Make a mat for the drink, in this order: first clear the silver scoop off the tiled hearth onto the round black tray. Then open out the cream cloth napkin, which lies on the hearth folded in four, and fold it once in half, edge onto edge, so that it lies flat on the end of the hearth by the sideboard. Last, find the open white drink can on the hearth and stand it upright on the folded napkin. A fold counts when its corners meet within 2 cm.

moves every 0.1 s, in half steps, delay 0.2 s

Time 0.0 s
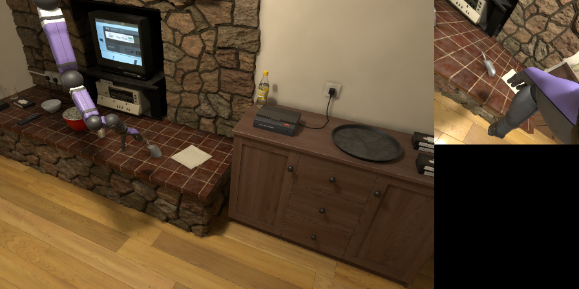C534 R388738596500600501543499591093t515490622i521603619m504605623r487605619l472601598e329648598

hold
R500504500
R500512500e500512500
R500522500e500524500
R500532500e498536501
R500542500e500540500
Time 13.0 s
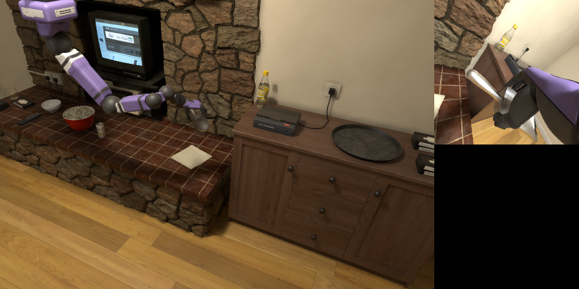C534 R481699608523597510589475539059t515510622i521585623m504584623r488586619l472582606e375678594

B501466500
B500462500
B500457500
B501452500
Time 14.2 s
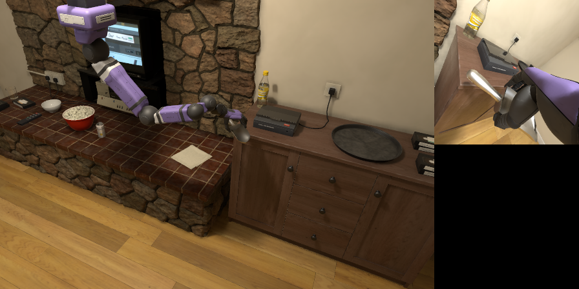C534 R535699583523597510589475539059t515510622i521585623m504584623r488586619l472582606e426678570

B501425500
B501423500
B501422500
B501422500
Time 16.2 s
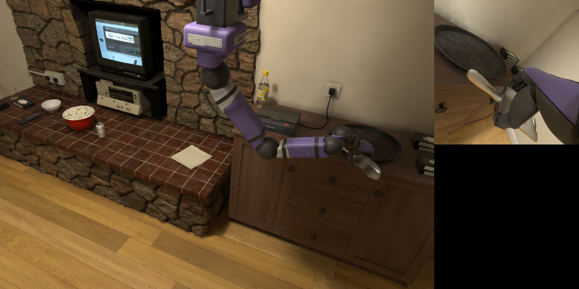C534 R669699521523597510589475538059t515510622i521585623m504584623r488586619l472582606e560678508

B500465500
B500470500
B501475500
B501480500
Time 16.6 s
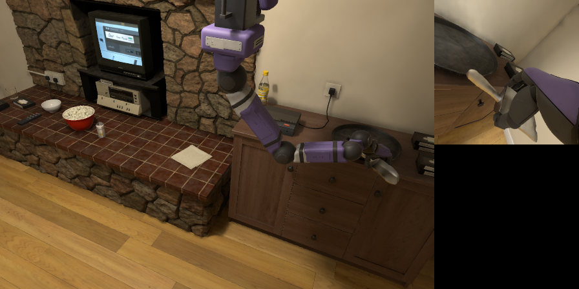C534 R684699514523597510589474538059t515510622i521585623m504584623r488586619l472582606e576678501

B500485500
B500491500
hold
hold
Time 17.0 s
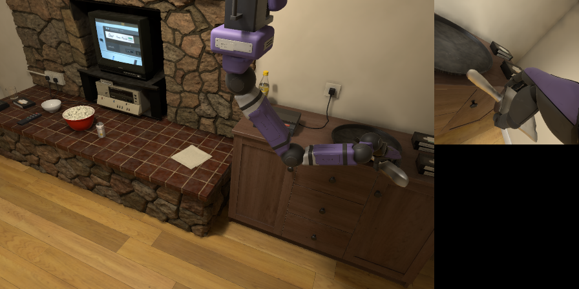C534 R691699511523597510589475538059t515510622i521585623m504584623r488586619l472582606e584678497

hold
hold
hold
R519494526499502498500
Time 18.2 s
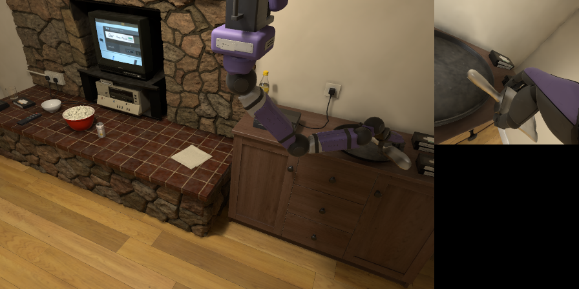C534 R705694537525596509590473534060t515510622i521586623m504584623r487586619l472582606e591675510

R508494606500506503500
R499496607498504504500
R490500606497504507500
R482500605497504507500
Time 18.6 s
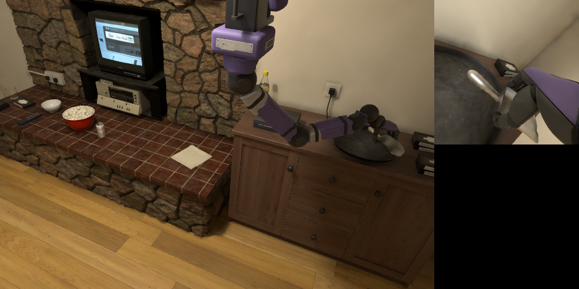C534 R708693559524597508592475531060t516510622i521586623m504583623r487586619l472582606e594672524

R476504599497502507500
R476514582497502510500
R480524561498502511500
R490538534495500514500
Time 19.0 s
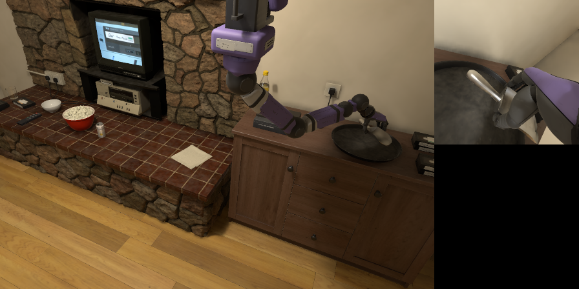C534 R703694580518598506593481530060t516510622i521586623m504583623r487586619l472582606e593670538

R498554514495500516500
R502556503495500516500
R503550500497500512500
R502540499497500507500
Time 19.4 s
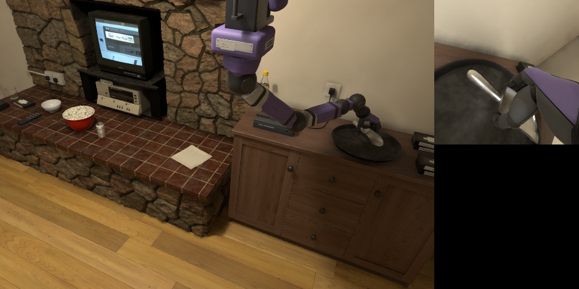C534 R701703586508600503595492530060t516510622i521587623m504583623r487586619l472582606e595666544

R502532499
R500518500t500522496i501487500m500494499r501496500
hold
hold
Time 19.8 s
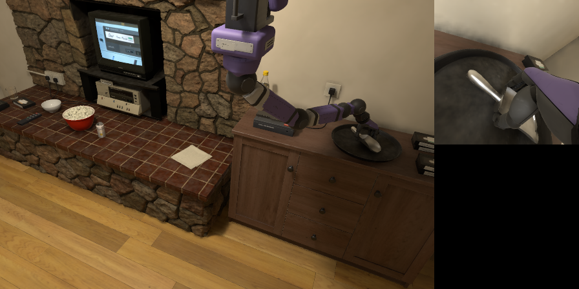C534 R701711586503600501595497530060t516510622i521587623m504583623r487586619l472582606e597663544

hold
Rt499517497i500491500m500495499r500497500
Rt500506500i500497501m500498500r500499500
Rt500499500i500501500m500501500r500501500l500501500
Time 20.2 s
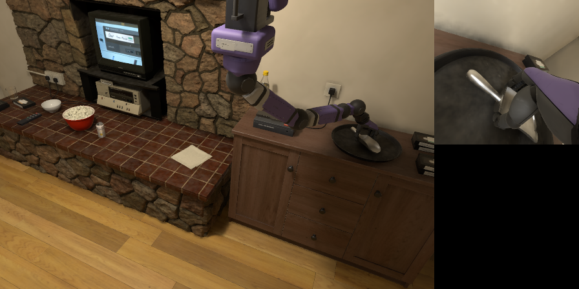C534 R701711586503600501595496530060t516510622i522585623m504583623r488586619l472582606e597663544

Rt500498500i500502500m500502500r500502500l500502499
Rt500497500i500502500m500503500r500504500l500504499
Rt500496500i500503500m500504500r500505500l500505499
Rt500488499i500511497m500514499r500509500l500513495
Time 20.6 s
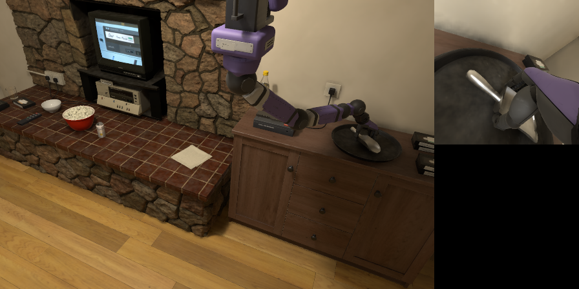C534 R701711586503600501595496530065t516507623i522588623m504585623r488587619l472583606e597663544

Rt500480498i500515496m500522498r500512501l500516493
Rt500485499m500517499
Rt500493500i500506498m500508500l500507496
Rm500500501r500504499
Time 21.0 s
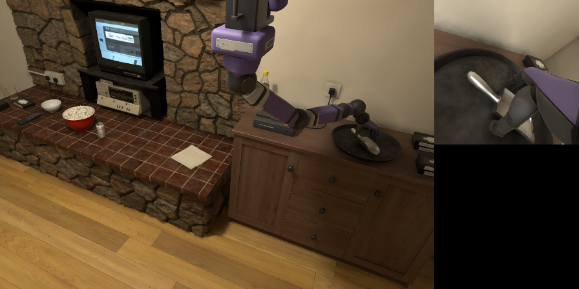C534 R701711586504600501595496530093t515492622i522600620m504603622r488599620l472597601e597663544

Rr500504499
Rt500501500m500499500
hold
hold
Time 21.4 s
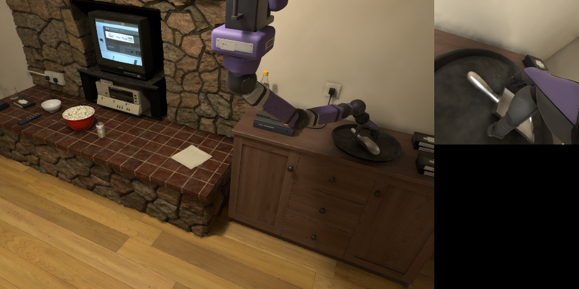C534 R701711586503600501595496530093t515489622i522603619m504606623r488604620l472601599e597663544

R500466500502500499500
R499434498502500496500
R503416493505500484500
R503426480507500475500
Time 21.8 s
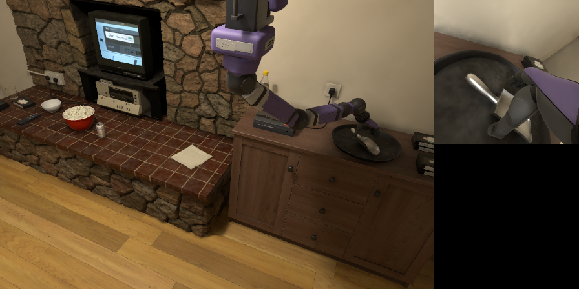C534 R701707586504600502595495530093t515490622i522603619m504605623r488605619l472601599e597663544

R512450445506500478500
R525474412504498485500
R530490389502496489500
R521496383503496490500
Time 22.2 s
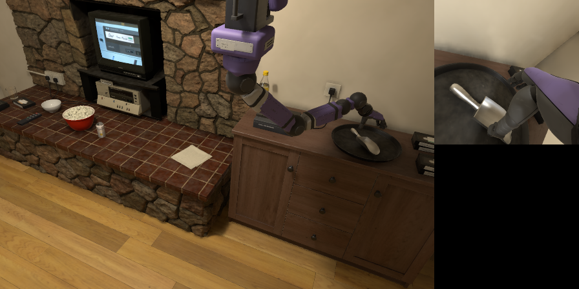C534 R704694579518598506594481530093t515490622i522603619m504605623r488605619l472601599e593669540

R510502381503496493500
R500504381503496493500
R490506381502496496500
R477512383500494497500
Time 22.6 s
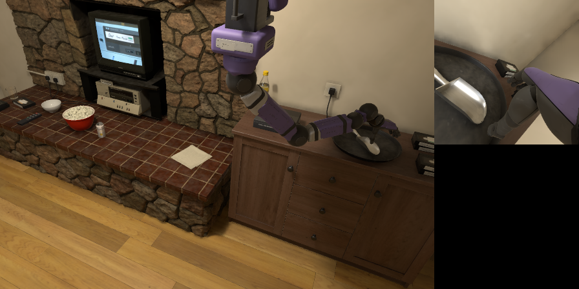C534 R708693555524597507591474532093t515490622i522603619m504605623r488605619l472601599e594672525

R469514386500494500500
R460518391501494502500
R452518396501494502500
R447520403500494503500
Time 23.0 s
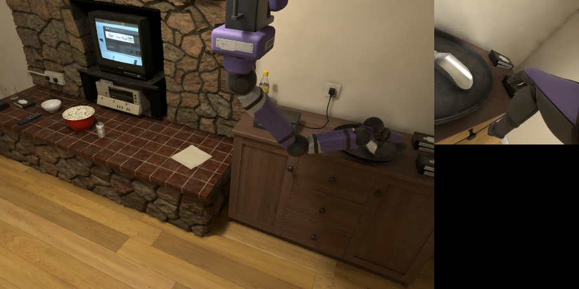C534 R703695531526596509590473535093t515490622i522603619m504605623r488605619l472601599e591676510

R450520425501496504500
R464514447501498504500
R481508474
hold
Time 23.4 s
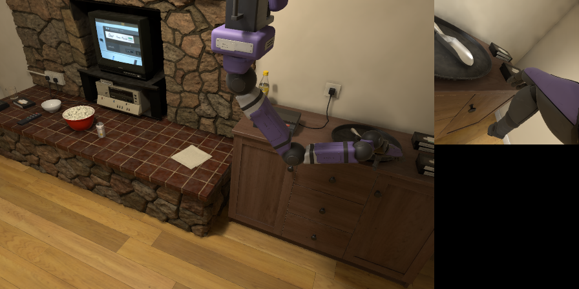C534 R692699513524596510589474538093t515490622i522603619m504605623r488605619l472601599e586678499

hold
hold
hold
B500503500
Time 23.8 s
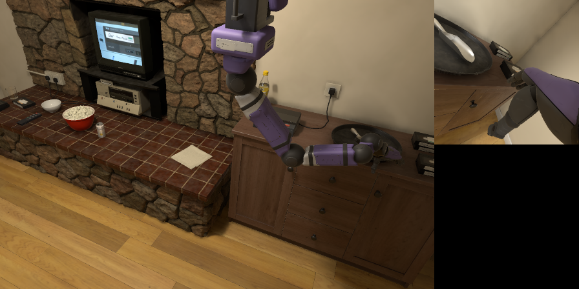C534 R691699511523597510589474538093t515490622i522603619m504605623r488605619l472601599e585678497

B500507500
B499513500
B499518500
B500523500
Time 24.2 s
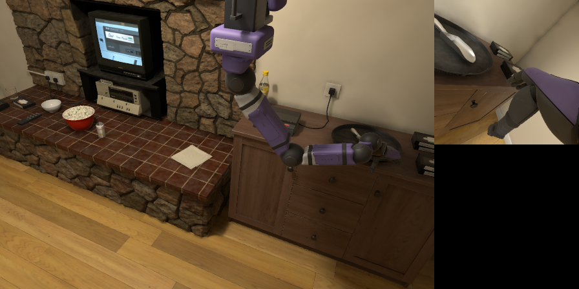C534 R689699512523597510589475538093t515490622i522603619m504605623r488605619l472601599e584678497

B500528500
B499533500
B499538499
B500542499
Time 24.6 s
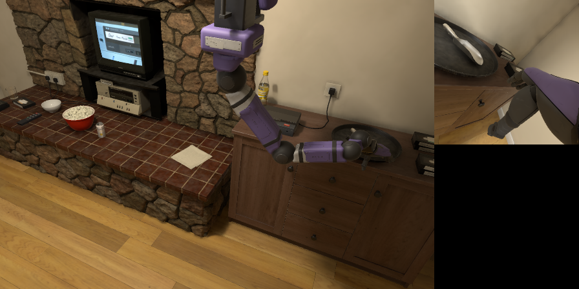C534 R680699516523597510589474538093t515490622i522603619m504605623r488605619l472601599e575678501

B500547500
B499551500
B498555500
B499558499
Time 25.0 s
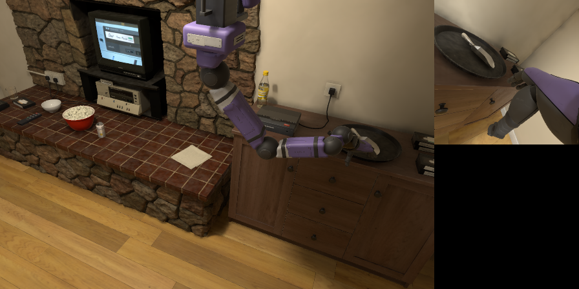C534 R664699524523597510589474538093t515490622i522603619m504605623r488605619l472601599e560678508

B499562499
B499565500
B499568500
B499571500
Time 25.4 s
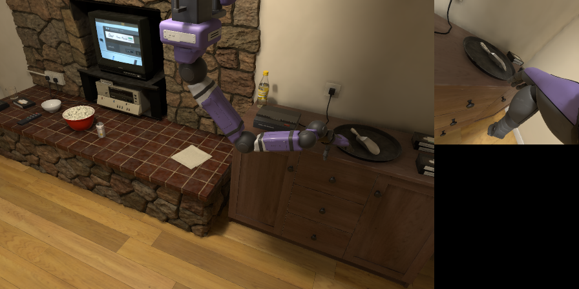C534 R641699534523597510589474538093t515490622i522603619m504605623r488605619l472601599e538678518

B498573499
B498574499
B499576499
B499577500
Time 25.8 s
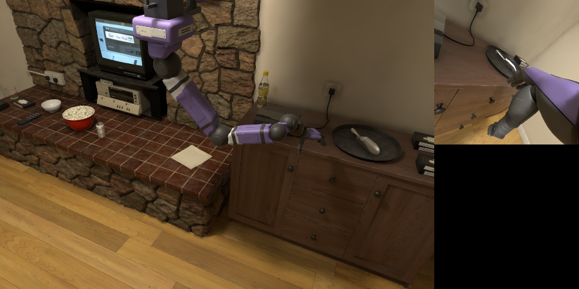C534 R614699546523597510589475538093t515490622i522603619m504605623r488605619l472601599e511678530

B498578500
B498578499
B498579499
B498578499
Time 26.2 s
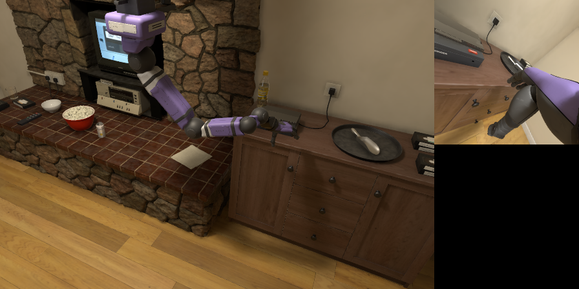C534 R585699559523597510589475538093t515490622i522603619m504605623r488605619l472601599e482678544

B498577500
B499576500
B498575500
B498574499
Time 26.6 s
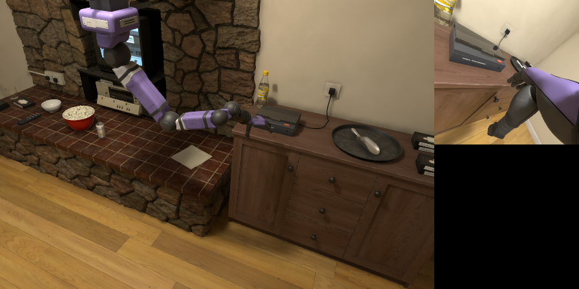C534 R556699572523597510589475537093t515490622i522603619m504605623r488605619l472601599e453678557

B498572499
B499569499
B498566500
R502498499 B498563500
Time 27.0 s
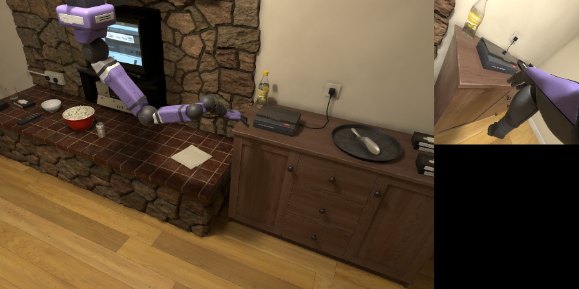C534 R528699585523597510589475537093t515490622i522603619m504605623r488605619l472601599e425678570

B499560500
B499556499
B498552499
B498549500
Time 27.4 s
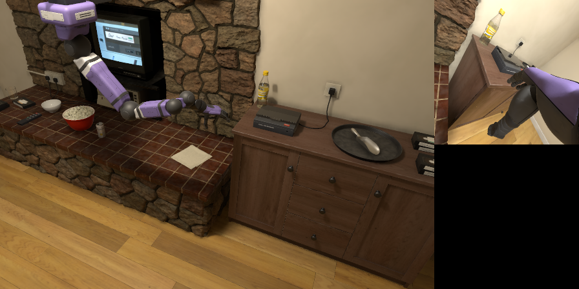C534 R504699596523597510589475537093t515490622i522603619m504605623r488605619l472601599e401678581

B499544500
B499540500
B499535500
B499530500
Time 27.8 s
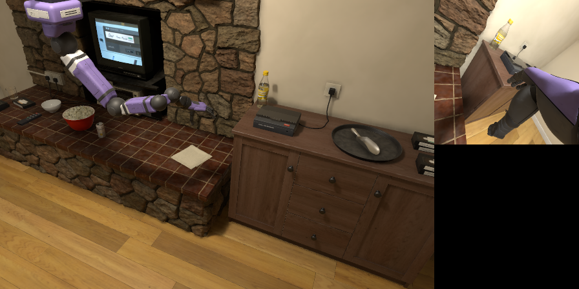C534 R486699604523597510589475537093t515490622i522603619m504605623r488605619l472601599e382678589

B500525500
B500520499
B499514500
B499509500
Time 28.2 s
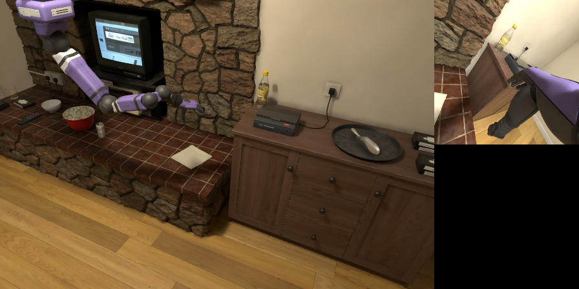C534 R475699609523597510589475537093t515490622i522603619m504605623r488605619l472601599e370678595

hold
hold
hold
hold
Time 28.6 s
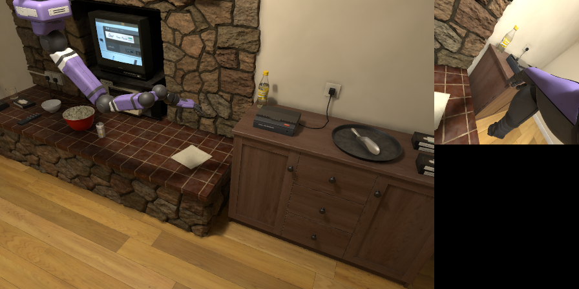C534 R472699610523597510589474537093t515490622i522603619m504605623r488605619l472601599e366678597

hold
hold
hold
R500506500e500506500
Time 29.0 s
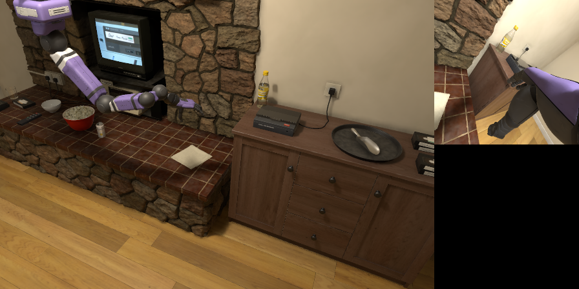C534 R473699610523597510589475537093t515490622i522603619m504605623r488605619l472601599e366678597

R500520500e500520500
R500536500e500536500
R498548501e498546501
R500556500e497550502
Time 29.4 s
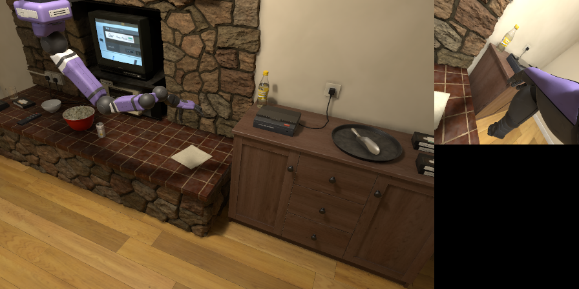C534 R473702610523597510589475537093t515490622i522603619m504605623r488605619l472601599e366680597

R500554500e497548502
R500548500e498544501
R500540500e500542500
R500540500e500542500
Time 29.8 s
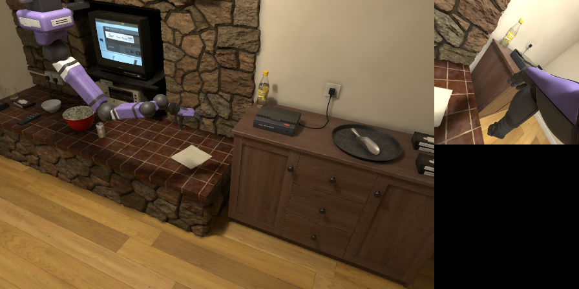C534 R472713610523597510589475537093t515490622i522603619m504605623r488605619l472601599e365690597

R500542500e500542500
R500542500e500542500
R500540500e502542499
R500538500e502542499
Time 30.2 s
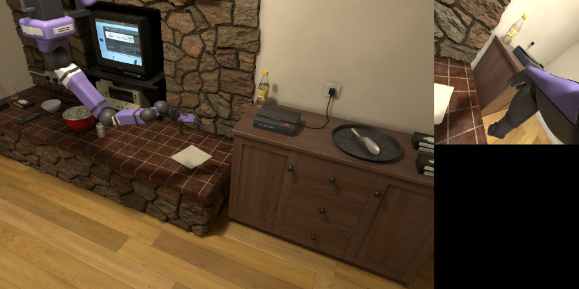C534 R472722610523597510589474537093t515490622i522603619m504605623r488605619l472601599e365699597

R502532499e505540496
R500520500e505528496
hold
hold
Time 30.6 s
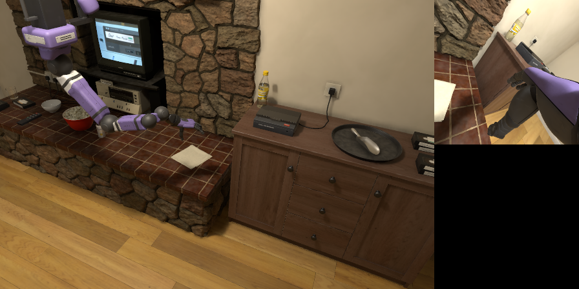C534 R473729610523597510589474537093t515490622i522603619m504605623r488605619l472601599e366707597

hold
hold
hold
Ri499500500m500499500
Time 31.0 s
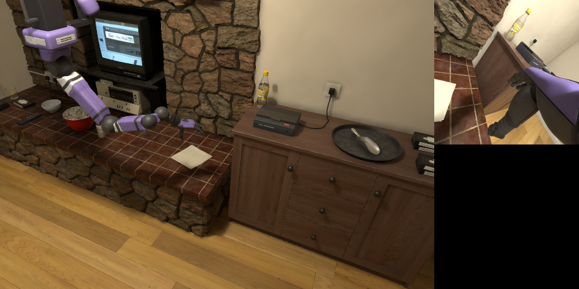C534 R472729610523597510589475537093t515490622i522603619m504605623r488605619l472601599e366709597

Ri498500500m500486501r500493502l500499501
Ri496500500m500460495r500470502l501484506
Ri495500500m501440475r502439485l504457504
Rm502447466r503435461l508439485
